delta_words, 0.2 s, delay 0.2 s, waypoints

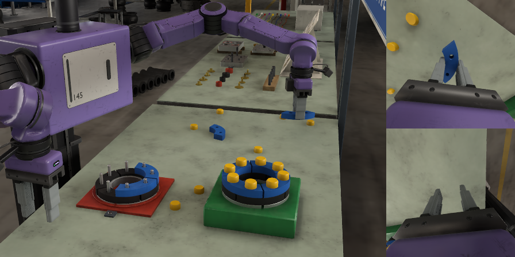R -293 480 804, 0 100 0, -95 0 32, 44. L 337 515 1458, 1 100 0, 2 0 -100, 29. Base. Camera 595, 0 36 93, 100 0 0

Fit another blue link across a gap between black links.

R right 0 cw 1 L left 95 up 22 near 69 cw 11 tipleft 1 close 29 B501500501
